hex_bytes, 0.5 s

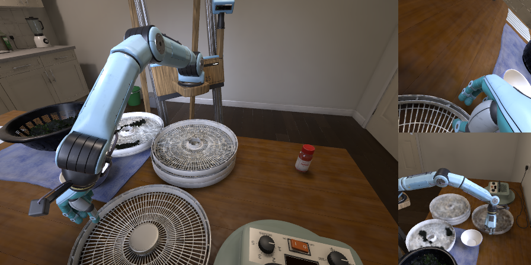R -311 454 290, 18 98 -4, -95 18 24, 33, tips 15 23 124, 23 71 126, 6 71 125, -10 40 66, -22 39 59. Camera 500, -1 54 84, 100 2 0

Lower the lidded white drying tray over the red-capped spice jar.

7FB808865800800800A7C800800800800800800800800800800800800800800800
